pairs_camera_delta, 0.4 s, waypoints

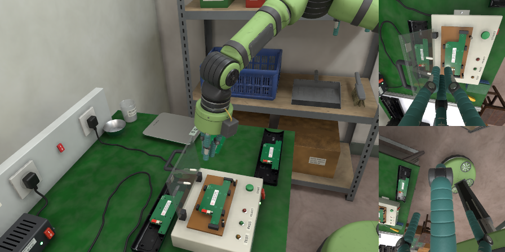R 498 -303 911, 9 82 57, 82 -38 43, 102. L 46 68 721, -7 79 61, 98 -5 18, 10. Camera 674, -8 -82 -57

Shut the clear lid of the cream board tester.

R: position x=+0 y=+0 z=+0 | L: position x=-58 y=-51 z=+33 rotation rx=+1.9 ry=-2.8 rz=+3.8
